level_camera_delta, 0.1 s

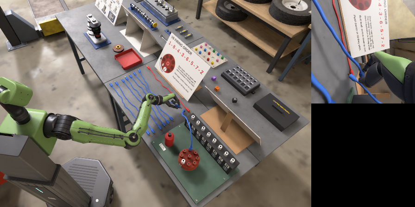R 149 1219 858, 70 65 -29, 57 -26 78, 2, tips 15 35 124, 16 60 125, 7 44 64, -10 42 57. Base. Camera 2113, 0 81 58, 100 0 0

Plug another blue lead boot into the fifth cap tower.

R514479522527488498498t505538479i508462477m500501498r500501499
